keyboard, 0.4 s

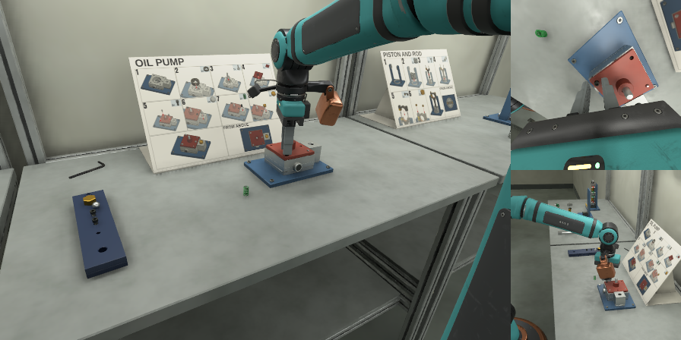R 86 290 708, 0 100 0, -7 0 100, 22. Camera 375, 2 45 89, 100 -3 0

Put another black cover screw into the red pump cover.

> a73 r26 s48 q26
